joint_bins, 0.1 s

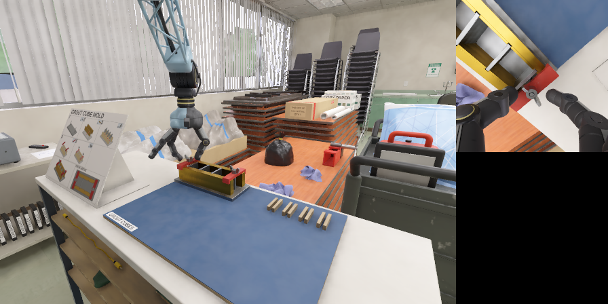R joints -5 51 29 86 -28 51 -102, 754 306 965, -2 2 -100, -81 58 2, 42, tips 0 -33 175, 30 124 157, 0 32 178, -30 125 157. Torso joints 580. Camera 338 -356 1220, 65 70 -31, 73 -68 -2

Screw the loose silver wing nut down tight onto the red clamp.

127 128 127 128 129 128 133 59 128 130 128 128 128 128 128 125 128 128 128 128 128
